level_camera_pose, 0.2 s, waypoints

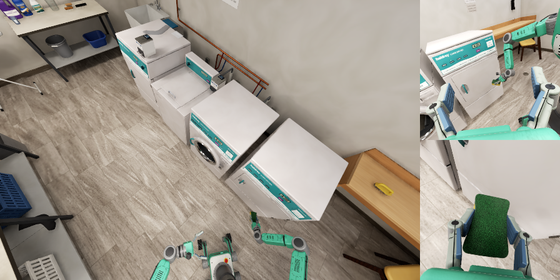R 643 1632 -88, 14 65 75, 98 0 -18, 53. L 87 1096 -211, 97 15 18, 19 -2 -98, 116. Base. Camera 2276, 10 90 43, 99 -11 0
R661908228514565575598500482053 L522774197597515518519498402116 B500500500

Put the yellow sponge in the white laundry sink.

R661908228514564575598500482052 B540547567
